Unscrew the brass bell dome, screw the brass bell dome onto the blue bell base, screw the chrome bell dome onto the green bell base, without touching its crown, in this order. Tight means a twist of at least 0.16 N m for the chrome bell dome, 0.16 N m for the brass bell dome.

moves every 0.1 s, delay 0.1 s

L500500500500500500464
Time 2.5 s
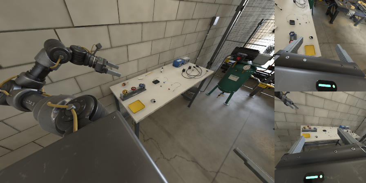C541 R578565274471507595587460529110e632557154 L473570374585550517525490404110e378566319

L500507505499496502500
L500518513497490504500
L499531521495483507500
L499542528493478510500
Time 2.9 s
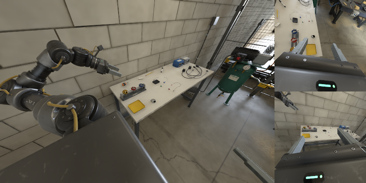C541 R579565275471507595587460529110e632557154 L473575377581553523534488407074e378566320

L498548532492475511500e507495517
L498549533492474511500
L497549532493473512500
L497549531493474512500
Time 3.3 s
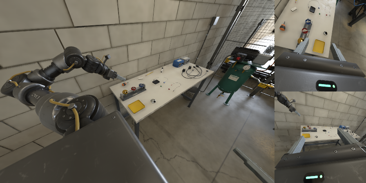C541 R579565274471507595587460529110e632557154 L472594389562568540565486425074e380564326

L497549531493474512500
L497549531493476511500e529491543
L497549531493478510500
L498548530494479509500
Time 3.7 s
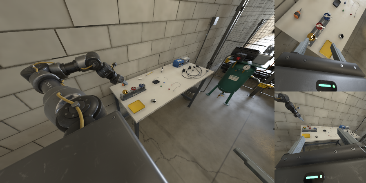C541 R579565274471507595587460529110e632557154 L471613402535580549587491452074e389558341

L498543526495482508500
L499535521497486506500
L499525516498490504500
L499518511498494503500
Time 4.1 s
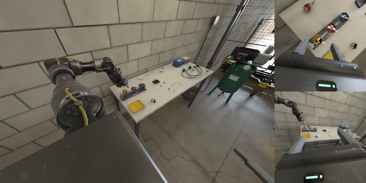C541 R578565274471507595587460529110e632557154 L470629412516585550596498474074e402557355

L499512507499496502500
L499507504
L500503502500499501500
hold
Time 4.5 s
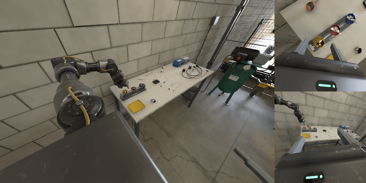C541 R579565274471507595587460529110e632557154 L470634414511586549598500478074e407557359

hold
hold
L500504500494506501492
L501509501488513503500
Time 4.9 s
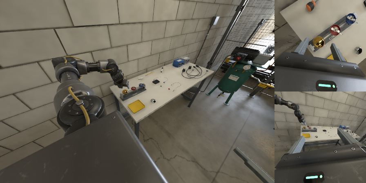C541 R579565274471507595587460529110e632557154 L470634415511587548598500478074e408557359

L501513502482519506500
L501516502479524509500
L501519502478527512500
L501521502480526513500
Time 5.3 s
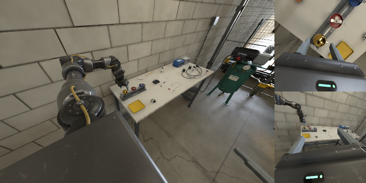C541 R579565274471507595587460529110e633557154 L470640415512597522587500451066e414557364

L500520501485522511500
L500518499491517508500e531502514
L499513499496511505500
L500507500498506502460
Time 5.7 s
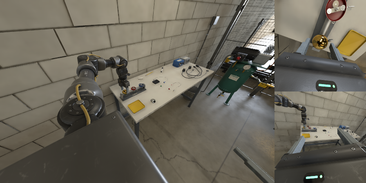C541 R578565274471507595587460529110e632557154 L470648415501600501570500428066e430559372

L499504499499502501460
L500501500500501500460
L500500500500500500460
L500500500500498500490
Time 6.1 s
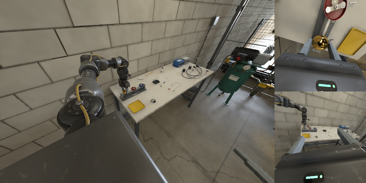C541 R578565274471507595587460529110e632557154 L470649416500600500567500426054e433559373

L500500500500489500490
L500500500500477500490
L500500500500467500500
L500500500500459500500
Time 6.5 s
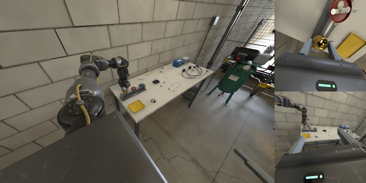C541 R579565274471507595587460529110e632557154 L470649416500600500581500441054e433560373

L500500500500450500500
L500500500500444500500
L500500500500440500500
L500501500500439500500
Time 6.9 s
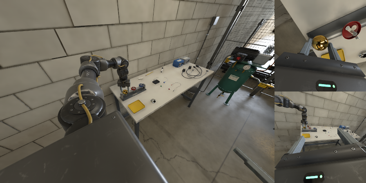C541 R579565274471507595587460529110e632557154 L470649416500600500600500508054e433561373

L500501500500438500500
L500501500500438500500
L500501500500438500500e500499500
L501501500500438500500
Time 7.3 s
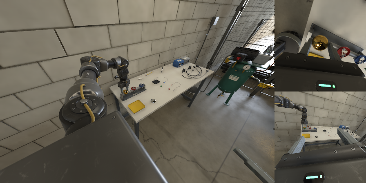C541 R579565274471507595587460529110e632557154 L470649416500600500559500581054e433562373

L501501500500438499500
L501501500500438499500
L500501500500439499500
L500501500500439500500
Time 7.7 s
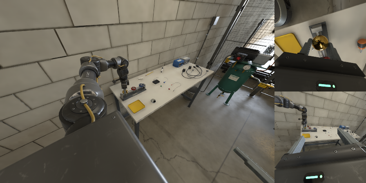C541 R579565274471507595587460529110e633557154 L470649416500600500477500597054e433562373

L500501500500439500500
L500501500500438500500
L500501500500438500500
L500501500500439500500e501499501
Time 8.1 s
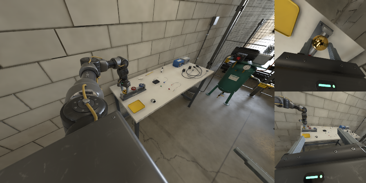C541 R579565274471507595587460529110e632557154 L470649416500600500412500547054e432563373

L500501500500446500500
L500501500500456500500
L500501500500473500500
hold
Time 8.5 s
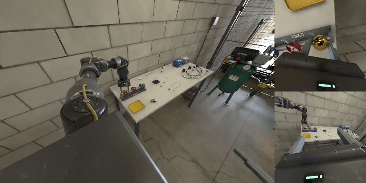C541 R579565274471507595587460529110e632557154 L470649416500600500402500479054e433563373

hold
hold
L500501500500517500510
L500501500500535500509
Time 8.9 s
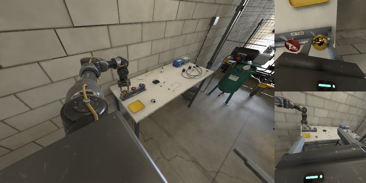C541 R578565275471507595587460529110e632557154 L470649416500600500403500477054e432563373

L500501500500550500500
L500500500500558500500
L500499500500562500500
L500499500500564500500
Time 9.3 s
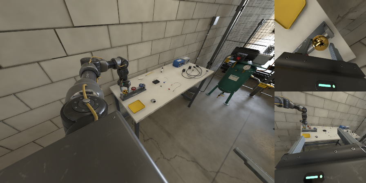C541 R578565274471507595587460529110e632557154 L470649416500600500411500546063e432563372

L500500500500563500500
L500500500500563500500e500495500
L500500500500563500500
L500499500500564500500
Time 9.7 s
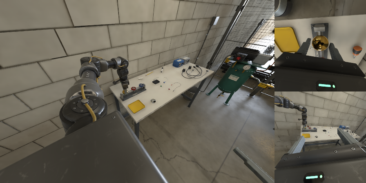C541 R579565274471507595587460529110e632557154 L470649416500600500478500598063e433562373

L500500499500564500500
L500500500501563500500
L500500500501563500500
L500500500500563500500
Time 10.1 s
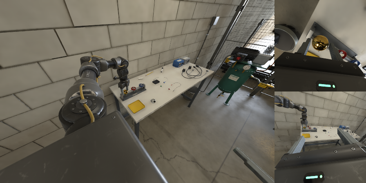C541 R578565274471507595587460529110e632557154 L470649416500600500562500578063e433561373

L500499500500564500500
L500500500500564500500
L500500500501564500500e499495500
L500500499501563500500
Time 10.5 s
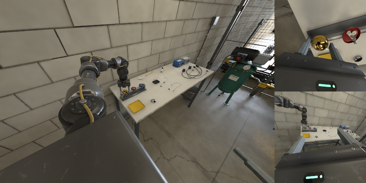C541 R579565274471507595587460529110e632557154 L470649416500600500600500502063e433561373

L500499500500563500500
L500500500500563501500
L500500500500564500500
L500500500500564500500
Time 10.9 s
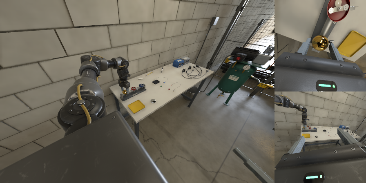C541 R579566274471507595587460529110e632557154 L470650416500600500565500424063e433560373

L500499500500563500500
L500499500500561500500
L500500499500555500500
L500500500500542500487
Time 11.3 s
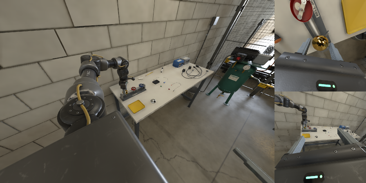C541 R579566274471507595587460529110e632557154 L470650416500600500484500401063e433560373

L500500500500512500500
L500500500500480500500
L500500500500456500500e500498501
L500500500500445500500
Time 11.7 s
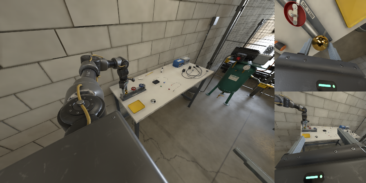C541 R579566274471507595587460529110e632557154 L470650416500600500480500402054e433560373

L500500500500440500493
L500500500500439500504
L500500500500439500500
L500500500500440500500
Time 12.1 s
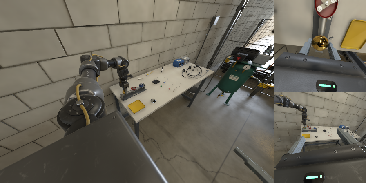C541 R579565274471507595587460529110e632557154 L470649416500600500558500419054e433560373

L500500500500439500500
L500500500500439500500
L500500500500439500500
L500500500500440500500e500498500
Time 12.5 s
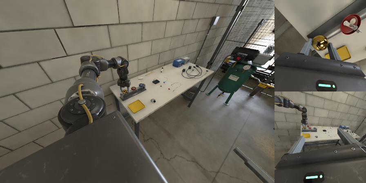C541 R579565274471507595587460529110e632557154 L470649416500600500599500490054e433561373

L500500500500439500500
L500500500500439500500
L500500500500439500500
L500500500500440500500
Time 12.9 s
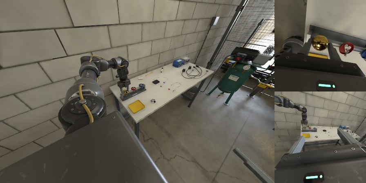C541 R579566274471507595587460529110e632557154 L470649416500600500574500568054e433561373

L500500500500439500500
L500500500500440500500
L501500500500440500500
L501500500500440500500
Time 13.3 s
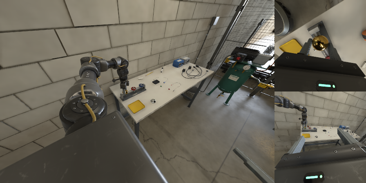C541 R579566274471507595587460529110e632557154 L470649416500600500499500600054e433562373

L500500500500439500500
L500500500500439500500e499500499
L500500500500439500500
L500500500500439500500
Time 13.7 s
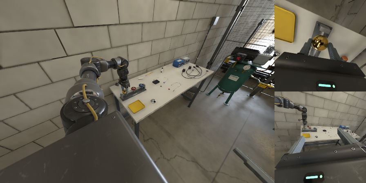C541 R579565274471507595587460529110e632557154 L470649416500600500424500566054e433563373

L500500500500439500500
L500500500500441500500
L500500500500447500500
L500500500500456500500
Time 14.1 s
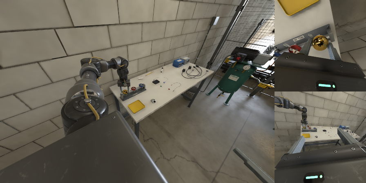C541 R579565274471507595587460529110e632557154 L470649416500600500401500489054e433564373

L500500500500474500500e499498499
L500500500500490500500
hold
hold
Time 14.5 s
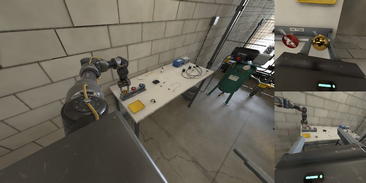C541 R579565274471507595587460529110e632557154 L470649416500600500409500458054e433563373

L500501500500516500510
L500501500501533500509
L500501500501547500500
L500501500500555500500
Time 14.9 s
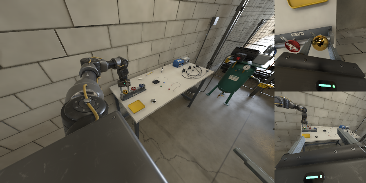C541 R578565275471507595587460529110e632557154 L470649416500600500401500485062e432563373

L500500500500560500500
L500499500500561500500
L500499499500561500500
L500500499500560501500e502494502
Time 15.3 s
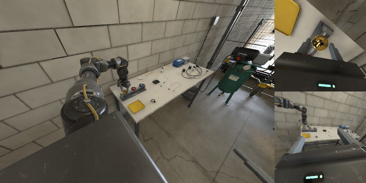C541 R578565274471507595587460529110e632557154 L470649416500600500422500563063e432563372

L500500500500561501500
L501499501500560500500
L500500500500560500500
L500500500500560500500
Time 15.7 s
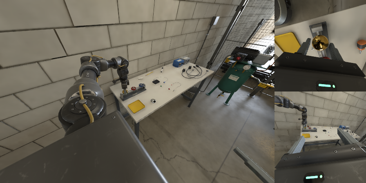C541 R578565274471507595587460529110e632557154 L470649416500600500495500600063e433561373

L499500500500561500500
L500500499500561500500
L500500500501560500500
L500500500501560500500
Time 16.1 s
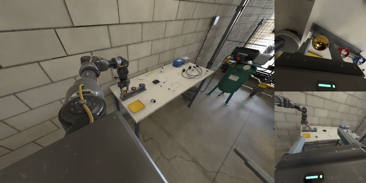C541 R579565274471507595587460529110e632557154 L470649416500600500572500570063e433561373

L500499500500560500500
L500499500500560500500
L500500500500560500500
L500501499500560500500e500496500
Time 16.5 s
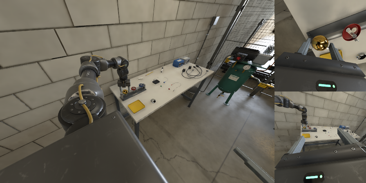C541 R579565274471507595587460529110e632557154 L470649416500600500600500493063e433561373

L500500500500561500500
L501499500500561500500
L500500500500560500500
L500500500500560500500
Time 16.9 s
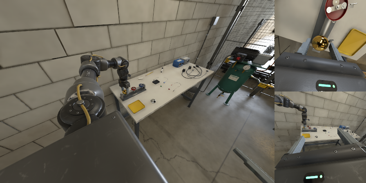C541 R579566274471507595587460529110e632557154 L470649416500600500561500421063e433560373

L500500500500560500500
L500500500500559500500
L500500500500553500500
L500499500500540500487
